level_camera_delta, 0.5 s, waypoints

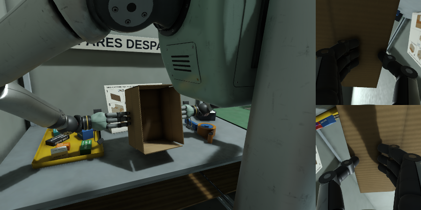R 60 261 834, -90 -1 -44, 42 -28 -86, 36, tips 0 -28 145, 23 26 146, 0 26 147, -23 26 147. L -140 260 735, 89 1 45, -43 27 86, 36, tips 0 28 145, 23 -26 147, 0 -26 147, -23 -26 146. Base. Camera 1247, 1 25 97, 100 -3 0

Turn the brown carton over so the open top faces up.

R506522490458503464499t500500500i500500500m500499500r500501500 L509520490448497487499t500500500i500497501m500500500r500501500 B500500500
